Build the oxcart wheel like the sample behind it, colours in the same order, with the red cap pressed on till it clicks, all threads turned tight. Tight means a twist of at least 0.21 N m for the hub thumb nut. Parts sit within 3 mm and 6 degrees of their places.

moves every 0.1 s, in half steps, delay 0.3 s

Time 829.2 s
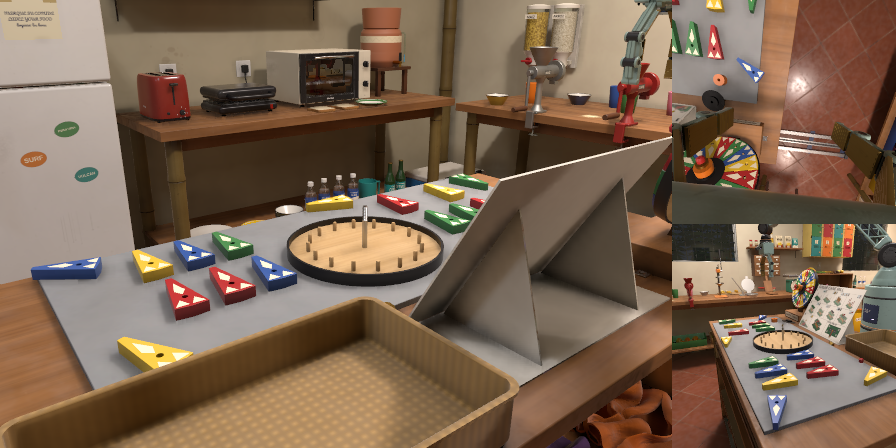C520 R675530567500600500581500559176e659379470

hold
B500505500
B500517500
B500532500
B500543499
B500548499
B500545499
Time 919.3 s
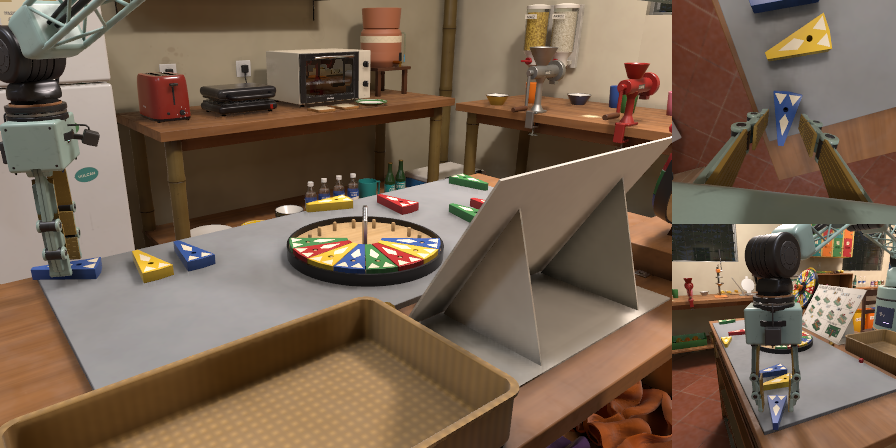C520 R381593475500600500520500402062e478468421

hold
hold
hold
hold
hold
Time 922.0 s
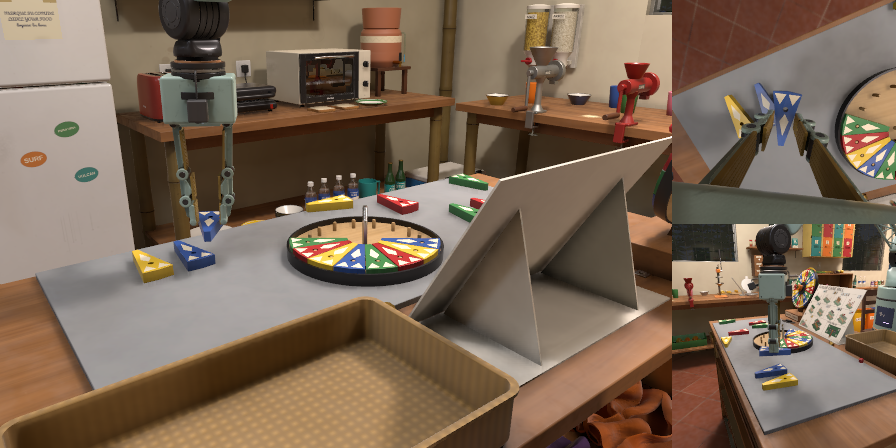C520 R445578492498600500598502519039e512414435

R597500526500432496500
R597500526501432498500
R597500528501432498500
R587500524501440498500
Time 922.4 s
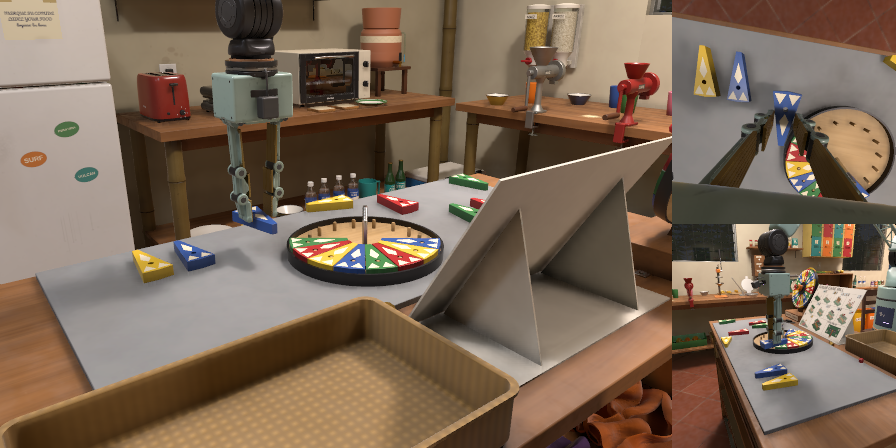C520 R466578498499600500575501566039e523407440

R564500519500456496500
R537506510500474496500
R514518503500488496500
R502526501
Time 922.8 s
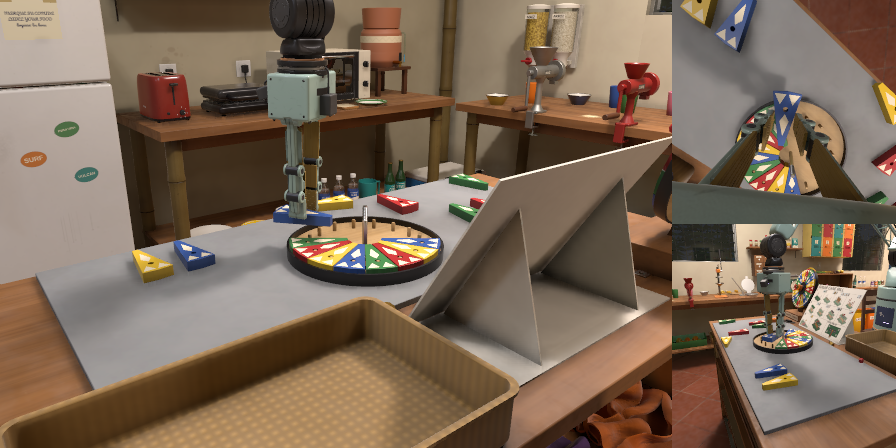C520 R487578503498600500534501594039e535402446

R497520501
R500512500502500501500
R500506500
hold
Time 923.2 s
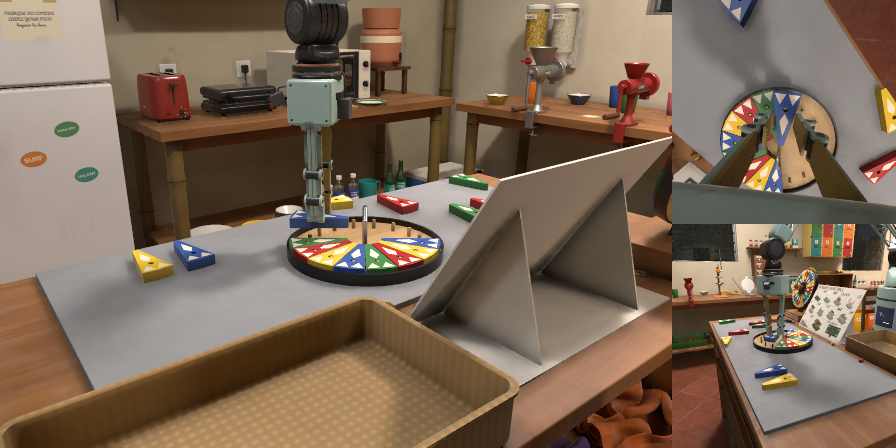C520 R492581505500600499522501598039e536403448

hold
hold
hold
R500504500500502500500
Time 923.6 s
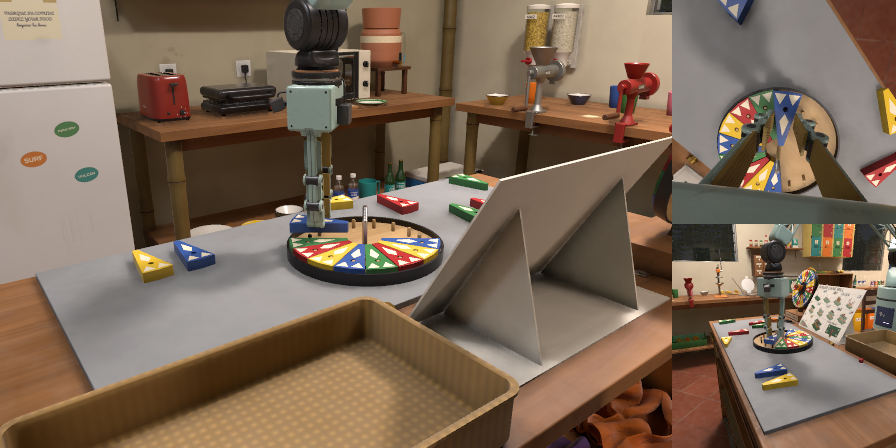C520 R492583505500600500522500598039e536404449

R501508498
R501514498
R500514500
R500516500
R500514500
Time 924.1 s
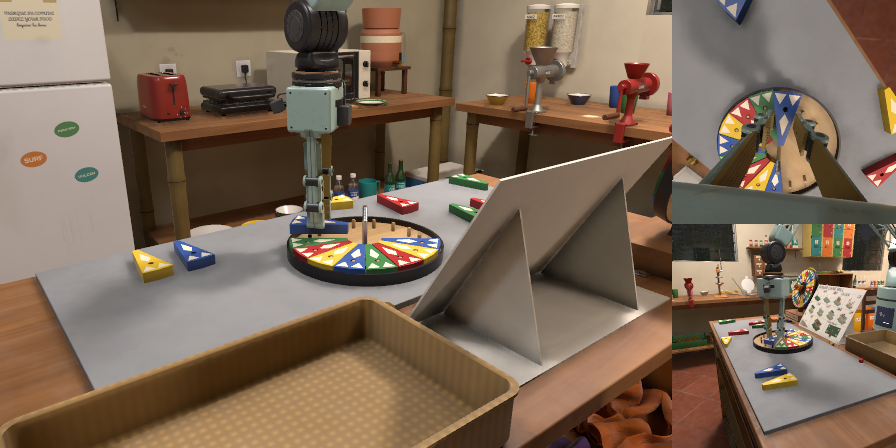C520 R492584505500600500523500597039e535405449

R500514500
R500510500
R500506500
hold
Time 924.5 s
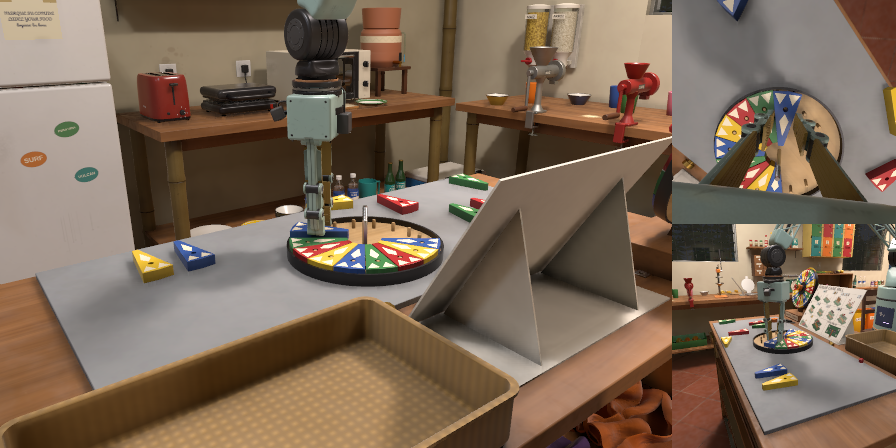C520 R492587505500600500523500597039e534407450

hold
R500500500500500500523
hold
hold
hold
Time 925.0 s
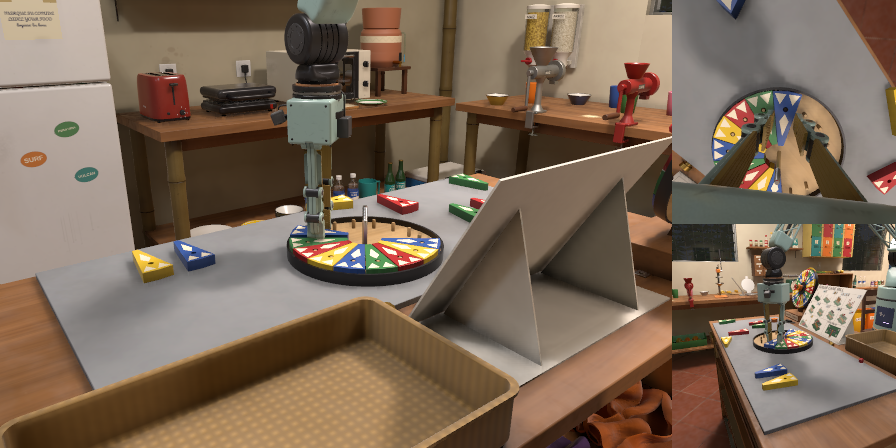C520 R492589505500600500523500597039e534408451

hold
hold
R500496500
R500488500
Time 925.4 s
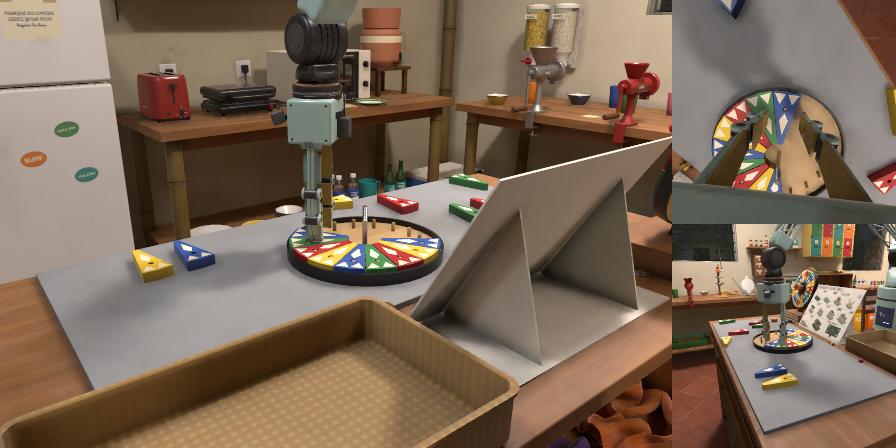C520 R492589505500600500523500597063e534408451

R496474499500502500500
R489462496500504500500
R470464490500508500500
R444480484500512500500
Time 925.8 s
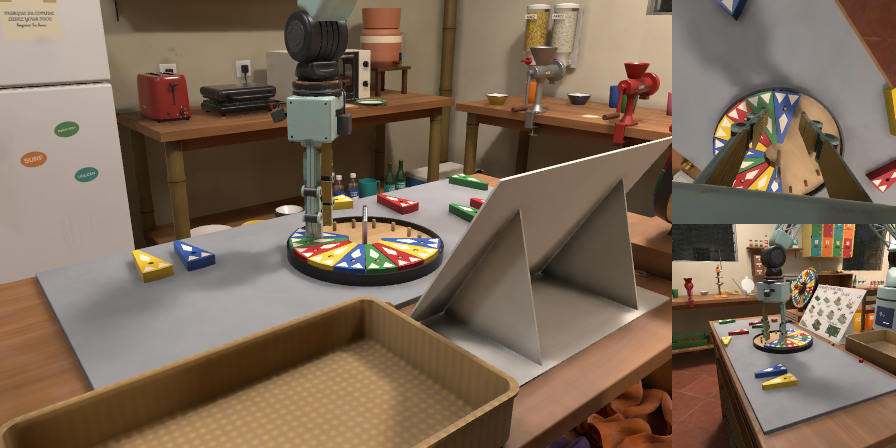C520 R492587505500600500523500597063e534407450

R417496476498518499500
R397500467498524499500
R385500465500528500500
R381500463502528501500
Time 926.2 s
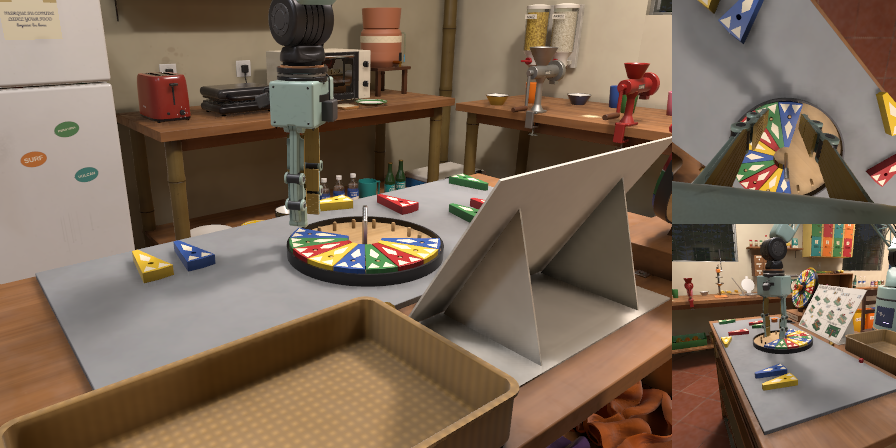C520 R483581502500600500530500595063e533404446

R381502463501528503500
R381500463501528503500
R381500463501528503500
R379500464500528504500
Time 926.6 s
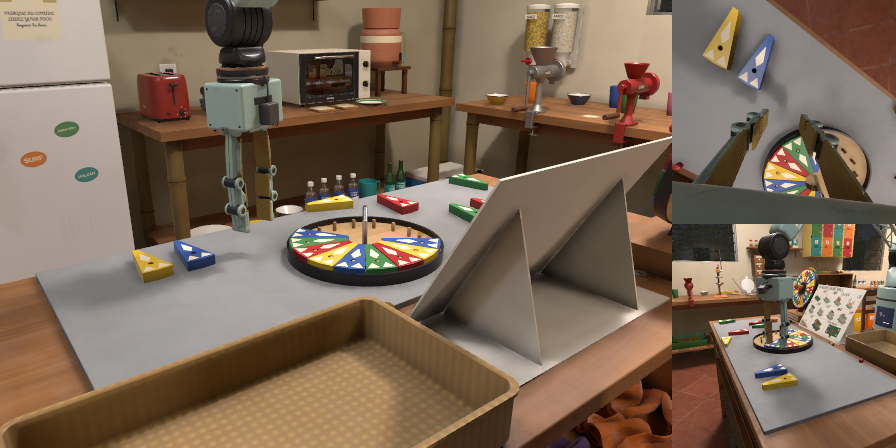C520 R458581494501600500550499587063e519411439

R385502465500526504500
R392502468500524504500
R412508473500520504500
R438516482500514504500
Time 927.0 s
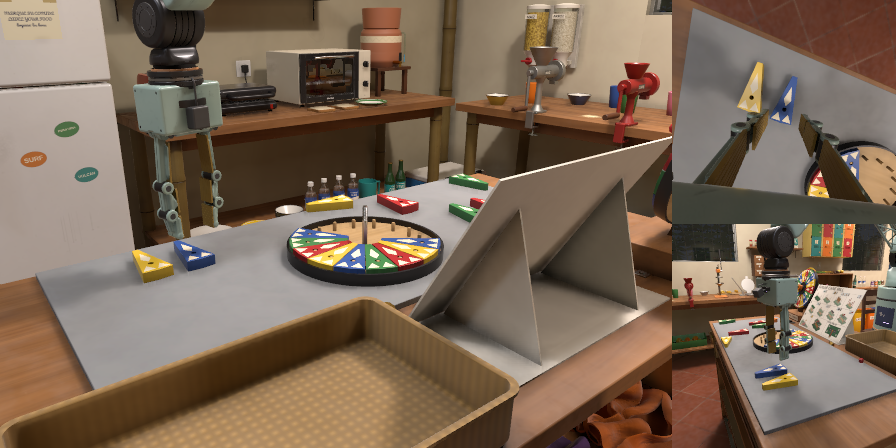C520 R432581486502600500567499574063e505420431

R465522490500508504500
R486520497
R497512501
hold
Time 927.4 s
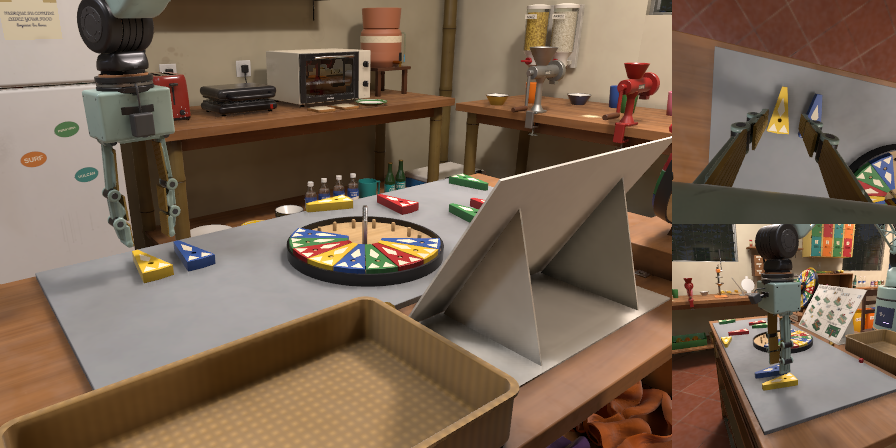C520 R415583481502600500577499564063e495430426

hold
hold
R500504500
R500508500
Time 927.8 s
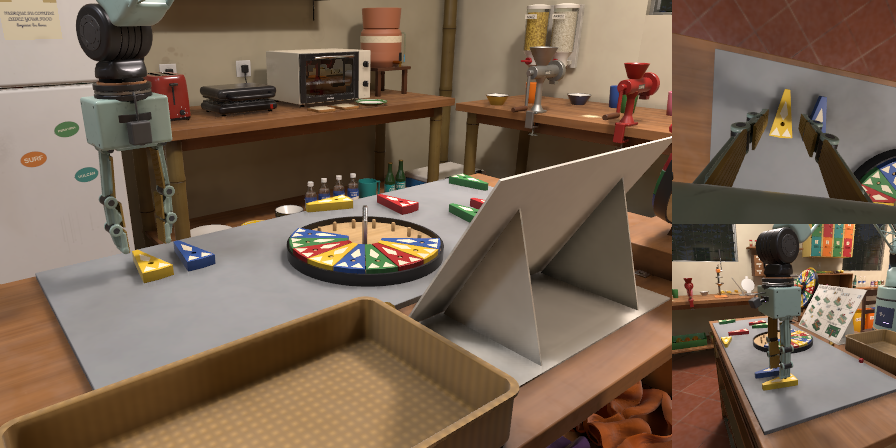C520 R414585480500600500577500564063e494433426

R500516500
R500524500
R500528500
R500528500
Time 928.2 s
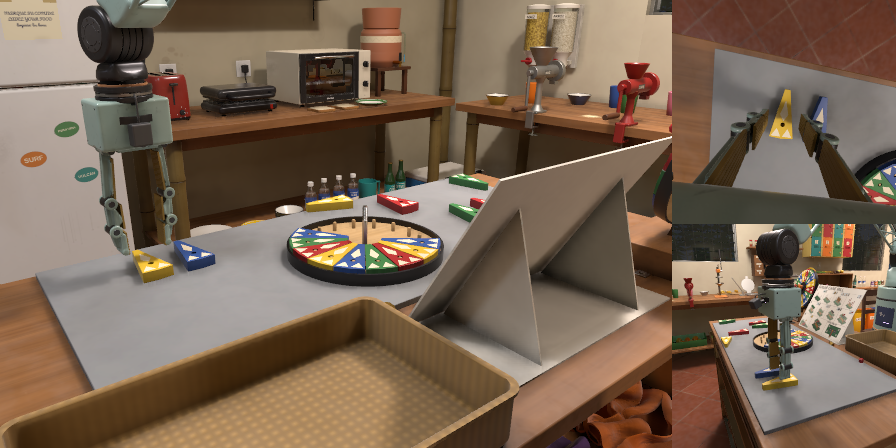C520 R414586480500600500577500564063e494433427

R500520500
R500510500
R500502500
R500500500500500500465
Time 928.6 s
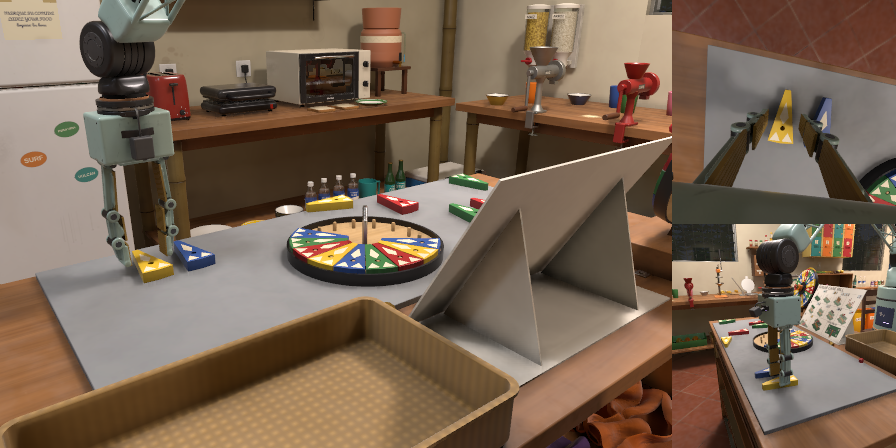C520 R414592480500600500577500564063e493436427

hold
hold
hold
hold
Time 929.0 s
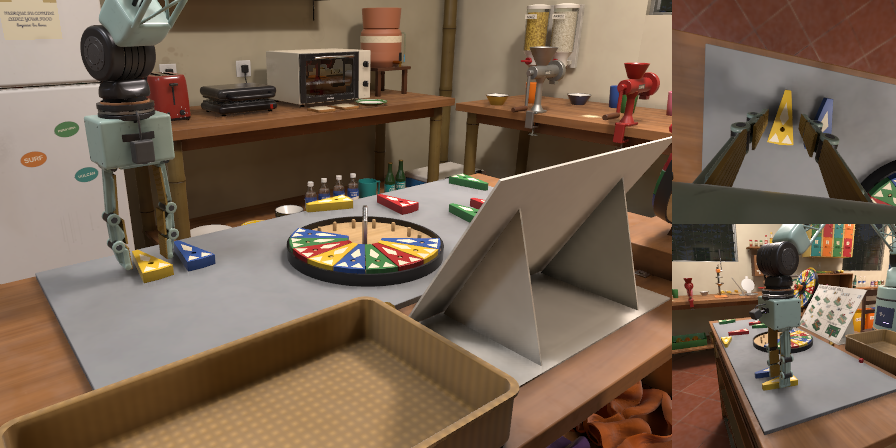C520 R414593480500600500577500564063e492437428

hold
hold
hold
R500492500
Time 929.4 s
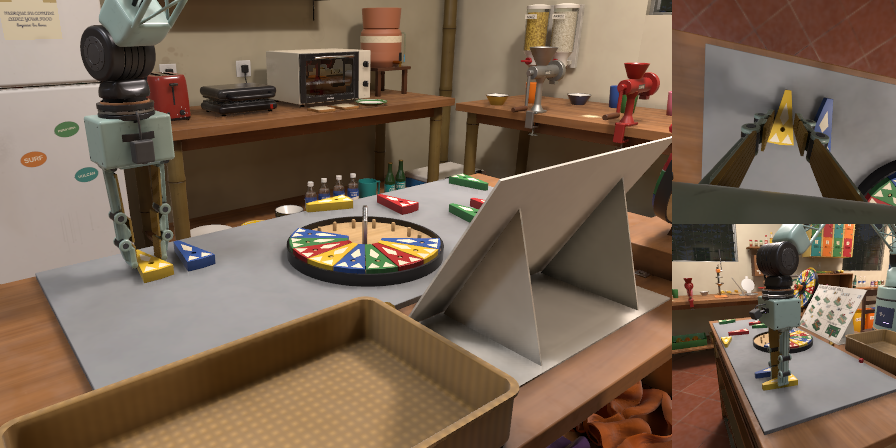C520 R414593480500600500577500564040e492437428

R500480500500502500500
R504458501500506500500
R511442504500512500500
R529440509498526499500
R545450516498544499500
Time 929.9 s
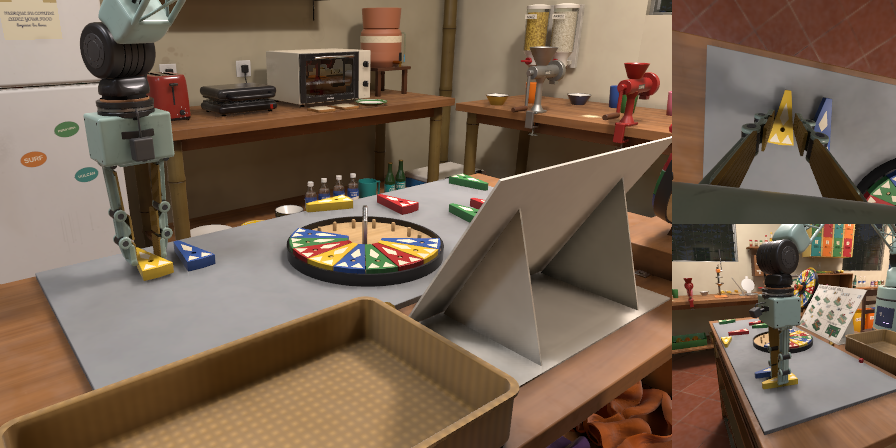C520 R414591481500600500577500563039e493436427

R559472524498560499500
R571490528499570497500
R574500531499572497500
R574500530499574497500
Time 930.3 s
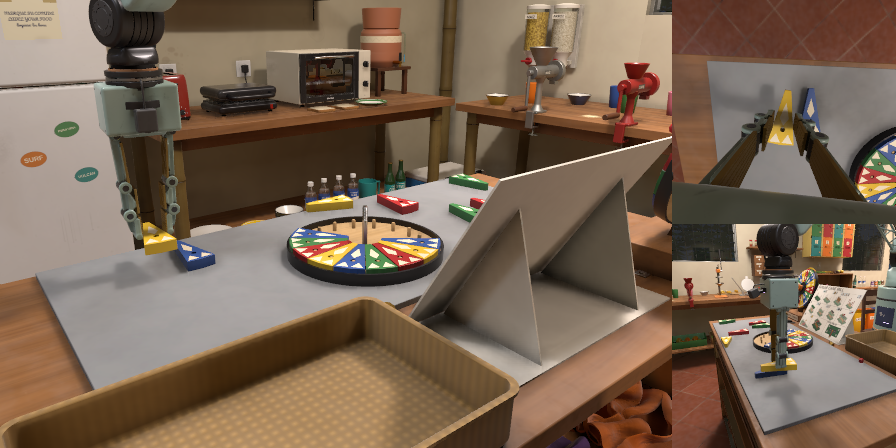C520 R420579483499600501589501546039e499425427

R574498530499576497500
R574498530499574497500
R574500530499574497500
R575500528499574497500
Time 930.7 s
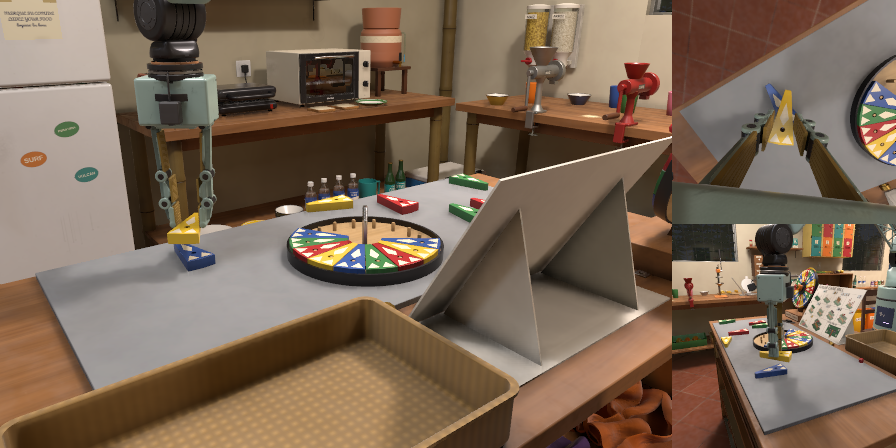C520 R436578489499600500600501493039e507418432

R575498528501574498500
R574500530501576498500
R574500530499576497500
R574500530499576497500
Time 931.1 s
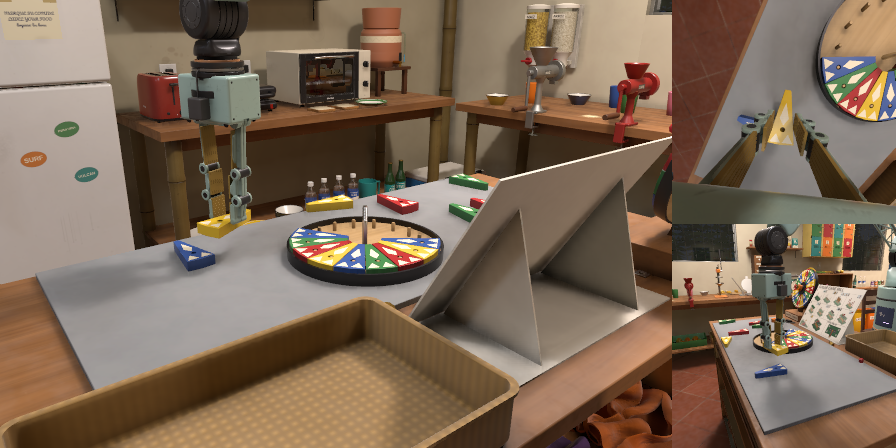C520 R452578495499600500580501440039e516412437

R574500530499574497500
R575500528499574497500
R574500530501576498500
R574500530501574498500
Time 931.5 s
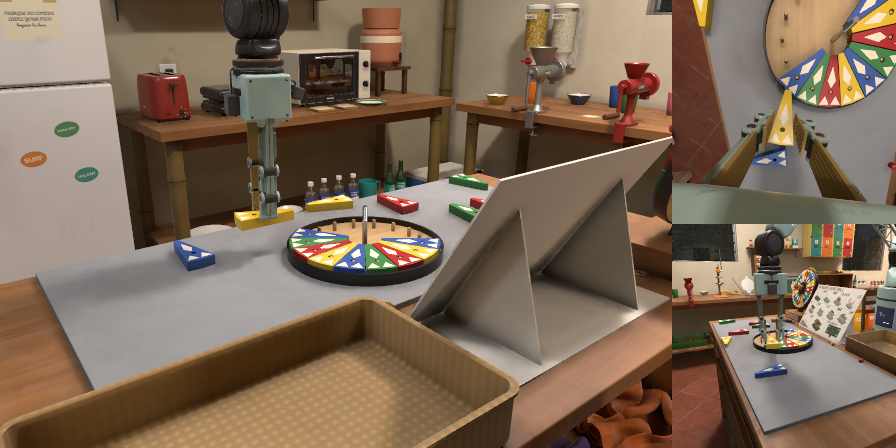C520 R468578502499600500534500406039e525408442

R571498528501570498500
R561500524499562497500
R545500518499546497500
R530504512501530498500
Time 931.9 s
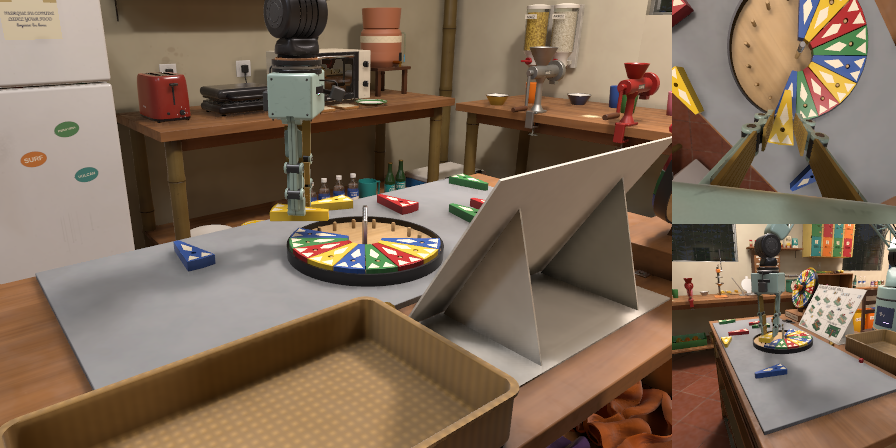C520 R484578508499600500477500403039e534405448

R513514505501514498500
R504524501501504498500
R500524500
R500516500
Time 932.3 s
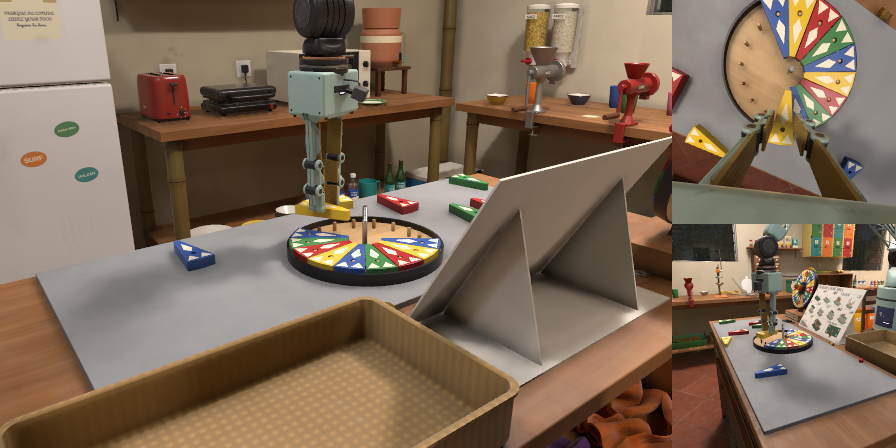C520 R495578513499600500444499417039e540403451

hold
hold
hold
R500502500
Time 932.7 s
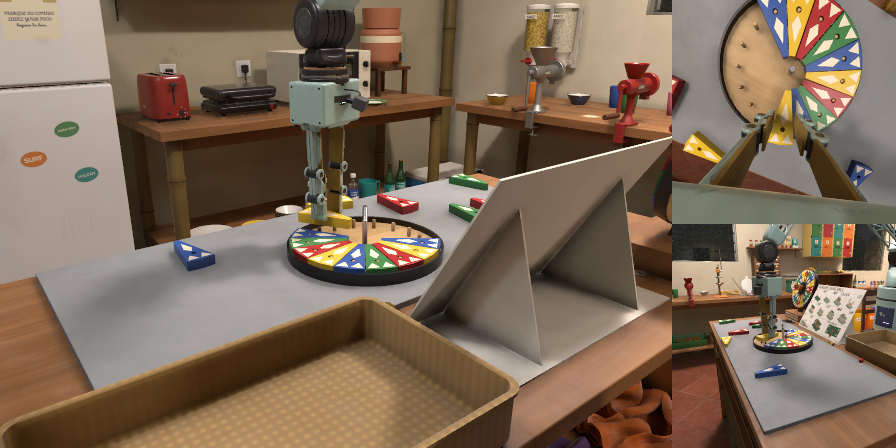C520 R496583513500600500442500418039e539406453

R500504500
R501508498
R501512498
R500516500
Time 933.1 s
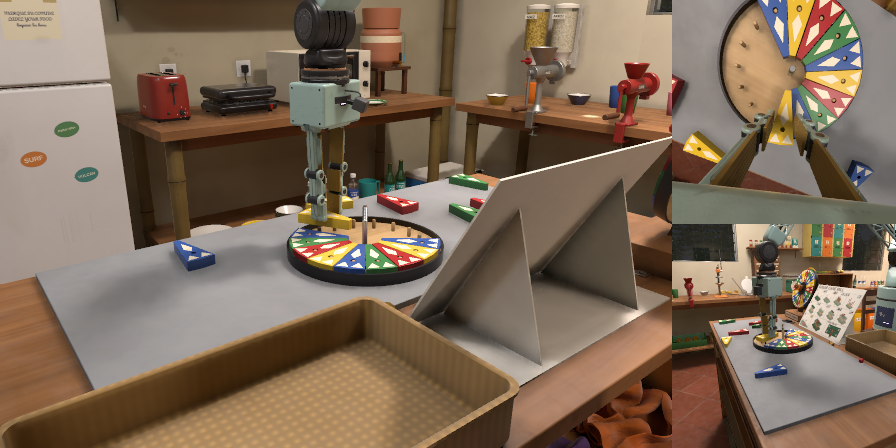C520 R496583513500600500442500418039e539407453

R500516500
R500516500
R500516500
R500510500
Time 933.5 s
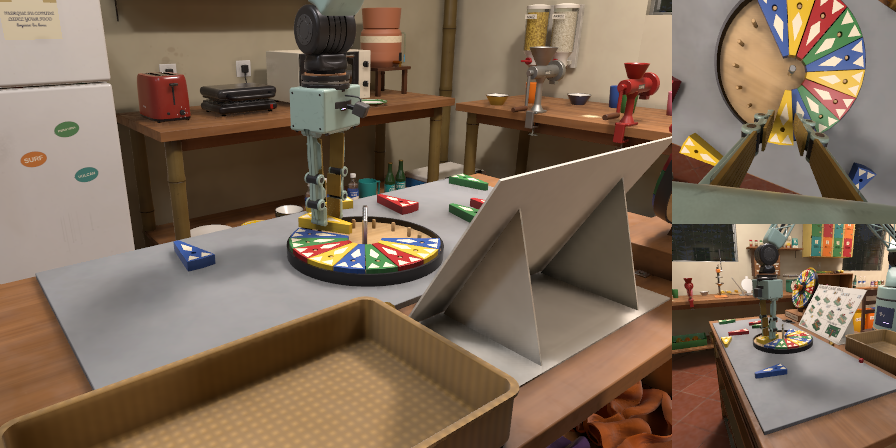C520 R496586513500600500442500418039e538408454

R500504500
hold
hold
R500500500500500500523
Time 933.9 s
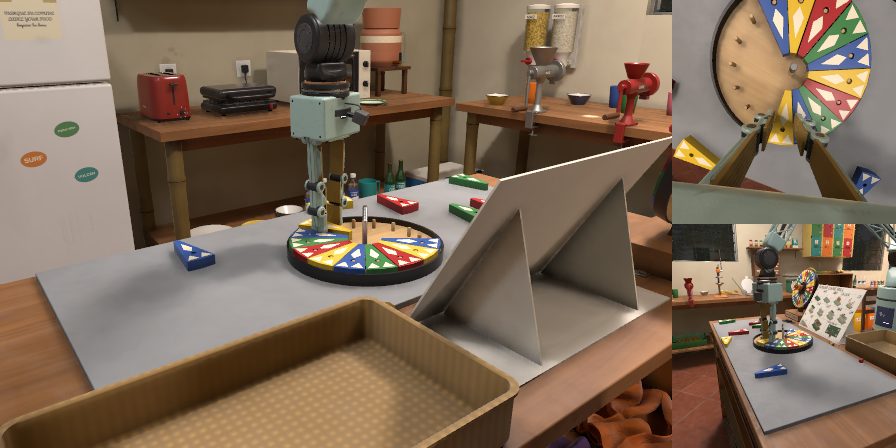C520 R496589513500600500442500418039e537410455

hold
hold
hold
hold
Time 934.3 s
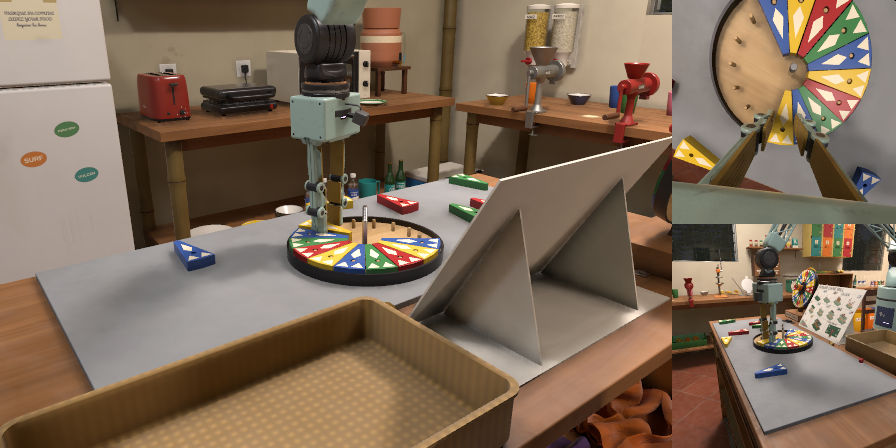C520 R496589513500600500442500418046e537410455

hold
R500494500
R500486500
R503474503
R507462509
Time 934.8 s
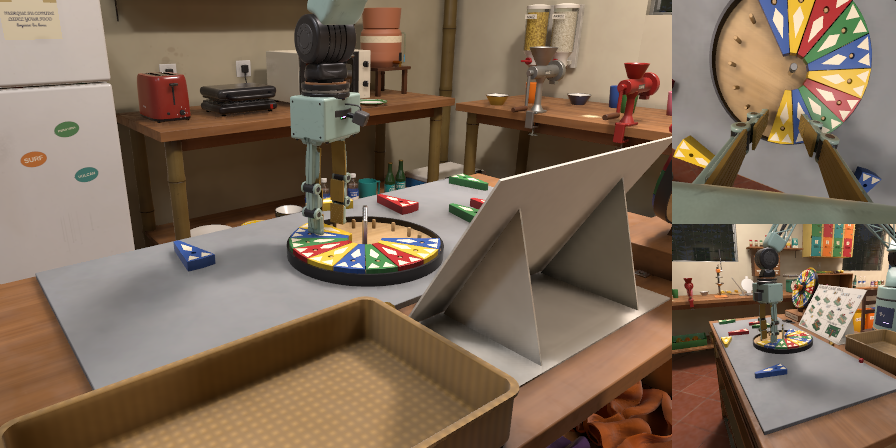C520 R496589513500600500442500418062e537410455

R517466526500504500500
R534480550500508500500
R553496573498510499500
R565500591500512500500
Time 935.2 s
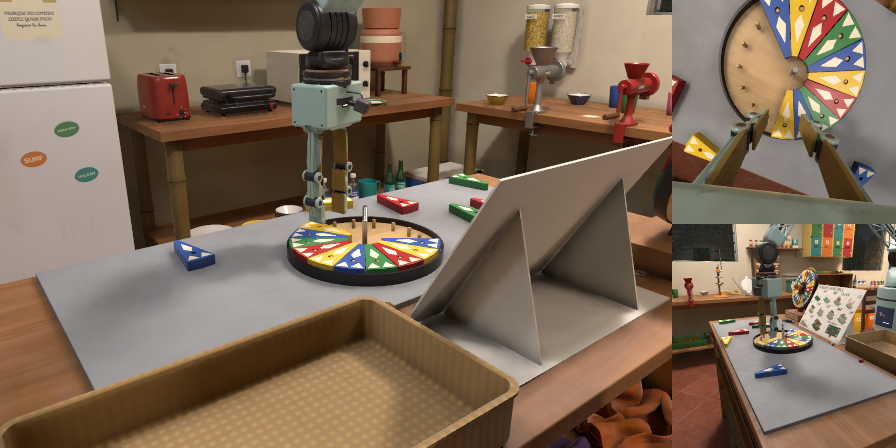C520 R497583514500600500442500419062e539407453

R570500599500514500500
R573502602500514500500
R573502604503514499500
R573502602504514500500
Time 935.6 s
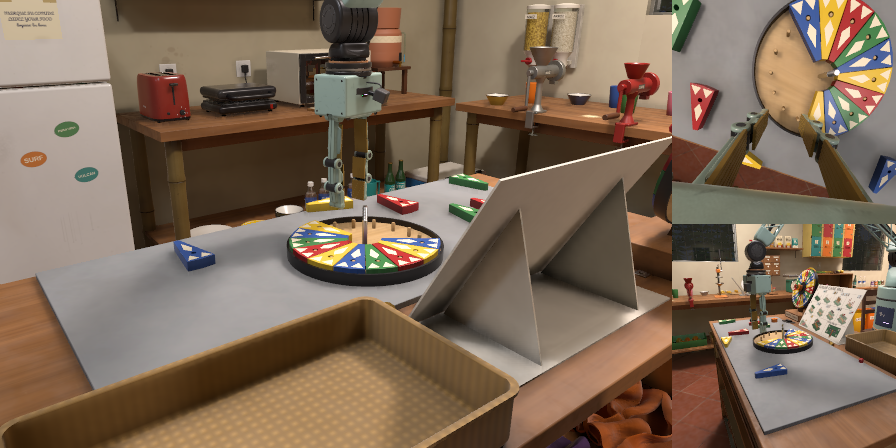C520 R509581531500600499435500424062e547409460

R570500599504514500500
R566502593503514499500
R554508580503510499500
R539518554504508500500
